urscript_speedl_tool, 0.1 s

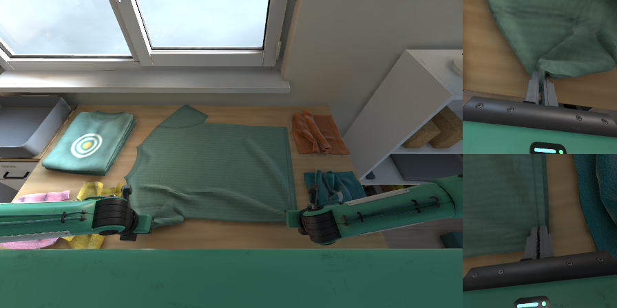R 223 685 226, 1 91 42, 100 0 0, 2. L -291 680 174, 0 100 10, 100 0 0, 5. Base. Head 0 54. Camera 1461, 0 81 58, 100 0 0

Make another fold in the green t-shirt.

speedl(in_tool([-0.001, 0.000, 0.000, 0.00, 0.04, 0.00]), a=5) # right
rq_move(255) # right
speedl(in_tool([0.000, 0.000, 0.000, 0.04, -0.01, 0.00]), a=5) # left
rq_move(245) # left
set_base([0.000, 0.000, 0.00])
set_head([0.00, 0.00])
